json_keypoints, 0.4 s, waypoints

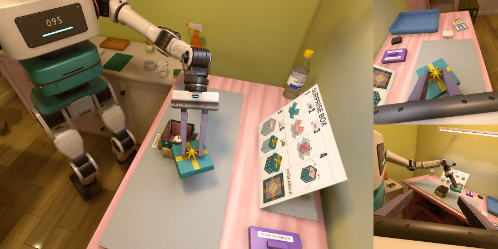R 281 -252 278, 49 84 -22, 87 -49 8, 128. L 718 69 130, 47 -53 -70, -76 -65 -2, 37. Base. Camera 968 -212 637, -48 49 -73, 70 71 2
{"right": {"points": [221.7, -353.0, 303.8, 216.5, -215.8, 271.8, 345.2, -287.9, 283.8]}, "left": {"points": [661.3, 132.1, 214.1, 696.5, 49.9, 129.2, 740.0, 87.2, 130.4]}, "base": [0.0, 0.0, 0.000]}

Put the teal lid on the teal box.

{"right": {"points": [221.6, -353.0, 303.9, 216.4, -215.8, 271.9, 345.1, -287.9, 283.8]}, "left": {"points": [632.5, 158.6, 238.0, 641.1, 73.8, 149.1, 692.1, 94.7, 151.2]}}
